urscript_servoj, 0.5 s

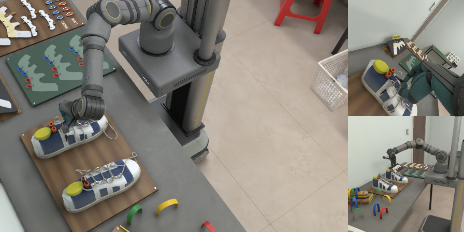R joints -1 60 59 71 102 -103 -32, 520 172 970, 14 -3 -99, 6 -100 4, 0, tips 15 31 90, 16 45 92, 5 37 56. Torso joints 576. Base. Camera 723 892 2103, -38 -41 -83, -82 57 9
servoj([-0.0231, 1.0471, 1.0228, 1.2467, 1.7864, -1.8042, -0.5558])
rq_move(255)
set_thumb([0.015, 0.031, 0.090])
set_index([0.016, 0.045, 0.092])
set_middle([0.005, 0.037, 0.056])
set_torso([0.576])
set_base([0.000, 0.000, 0.0000])

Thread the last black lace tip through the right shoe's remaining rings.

servoj([0.0305, 1.0962, 1.0322, 0.9983, 2.1257, -1.8116, -0.0942])
set_thumb([0.015, 0.034, 0.089])
set_index([0.017, 0.042, 0.091])
set_middle([0.005, 0.038, 0.054])
